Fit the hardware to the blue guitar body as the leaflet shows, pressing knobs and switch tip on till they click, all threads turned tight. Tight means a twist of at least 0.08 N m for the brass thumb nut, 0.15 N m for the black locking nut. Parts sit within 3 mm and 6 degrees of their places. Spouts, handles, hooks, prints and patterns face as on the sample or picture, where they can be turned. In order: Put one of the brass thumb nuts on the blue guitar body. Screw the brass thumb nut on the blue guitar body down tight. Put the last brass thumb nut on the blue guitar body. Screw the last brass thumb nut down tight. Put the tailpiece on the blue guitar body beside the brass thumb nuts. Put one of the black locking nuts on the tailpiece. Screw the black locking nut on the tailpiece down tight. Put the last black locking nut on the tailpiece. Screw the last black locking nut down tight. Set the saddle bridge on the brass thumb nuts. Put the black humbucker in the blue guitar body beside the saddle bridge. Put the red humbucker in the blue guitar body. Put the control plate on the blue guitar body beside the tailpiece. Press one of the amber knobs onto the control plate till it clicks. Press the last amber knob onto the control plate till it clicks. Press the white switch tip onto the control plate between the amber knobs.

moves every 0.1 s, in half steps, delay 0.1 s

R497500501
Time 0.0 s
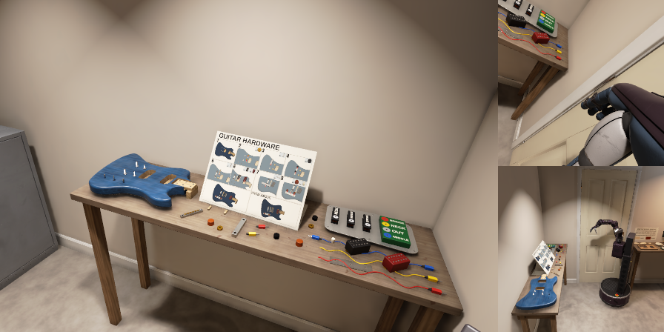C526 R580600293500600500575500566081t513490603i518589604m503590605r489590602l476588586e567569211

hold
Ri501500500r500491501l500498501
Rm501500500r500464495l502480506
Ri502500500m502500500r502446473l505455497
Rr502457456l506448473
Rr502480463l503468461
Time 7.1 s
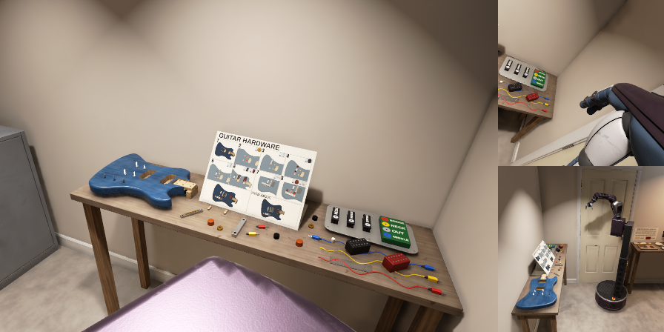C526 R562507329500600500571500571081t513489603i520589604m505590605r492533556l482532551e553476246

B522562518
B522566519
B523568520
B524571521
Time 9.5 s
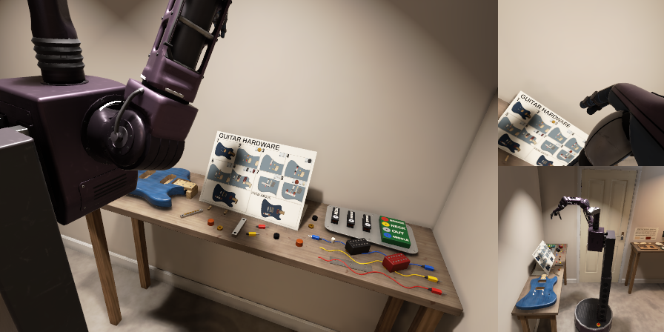C526 R468507458500600500551500586081t513489603i520589604m505590605r492533556l482532551e481476375

hold
hold
hold
hold
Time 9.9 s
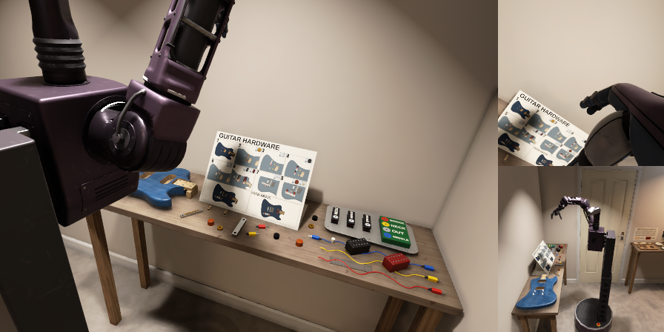C526 R468507457500600500551500586081t513489603i520589604m505590605r492533556l482532551e481476375

hold
hold
hold
R492504503500500504500
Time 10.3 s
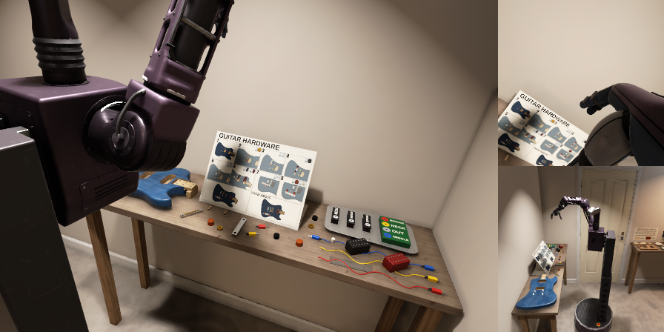C526 R468507457500600500551500586081t513489603i520589604m505590605r492533556l482532551e481476375

R483514508501502513500
R470528515500504526500
R454542522500506541500
R436552527499510558500
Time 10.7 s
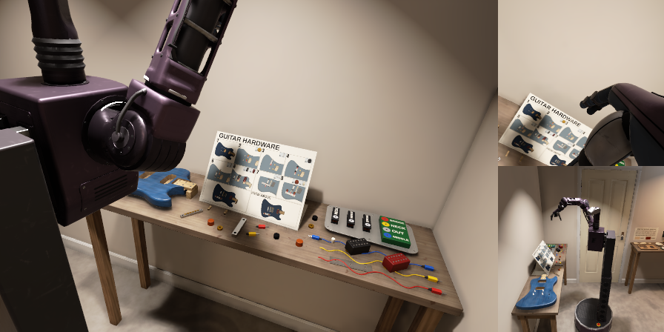C526 R463512460484599501552508585081t513489603i520589604m505590605r492533556l482532551e484478377

R423558528495516574500
R410558527489524589500
R400552525480532604500
R397540522468542617500e561568552
